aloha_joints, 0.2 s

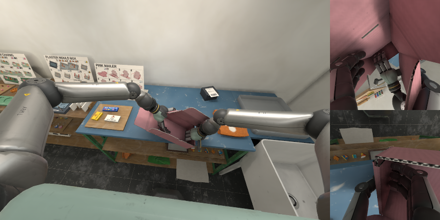R joints 81 41 -114 106 -45 -16 57, 488 -126 848, 16 25 -95, -5 97 25, 4, tips 0 -5 146, 23 20 144, 0 17 144, -23 14 143. L joints 86 38 -104 104 -40 5 -66, 523 8 977, 7 -60 -80, 74 -51 44, 107, tips 0 68 142, 23 -52 147, 0 -57 147, -23 -57 147. Torso joints 816. Base. Head 6 49. Camera 129 8 1540, 65 7 -75, 10 -99 0
[1.501, 0.671, -1.815, 1.816, -0.691, 0.095, -1.160, 0.85, 0.000, 0.068, 0.142, 0.023, -0.052, 0.147, 0.000, -0.057, 0.147, -0.023, -0.057, 0.147, 1.410, 0.708, -1.983, 1.856, -0.787, -0.281, 0.994, 0.03, 0.000, -0.005, 0.146, 0.023, 0.020, 0.144, 0.000, 0.017, 0.144, -0.023, 0.014, 0.143, 0.816, 0.000, 0.000, 0.000, 0.105, 0.854]

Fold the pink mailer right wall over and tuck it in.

[1.499, 0.675, -1.813, 1.807, -0.697, 0.105, -1.168, 0.67, 0.000, 0.049, 0.147, 0.023, -0.059, 0.147, 0.000, -0.057, 0.147, -0.023, -0.057, 0.147, 1.414, 0.705, -1.980, 1.857, -0.798, -0.281, 1.000, 0.00, 0.000, 0.029, 0.122, 0.023, 0.011, 0.142, 0.000, 0.010, 0.141, -0.023, 0.009, 0.141, 0.814, 0.000, 0.000, -0.001, 0.107, 0.854]
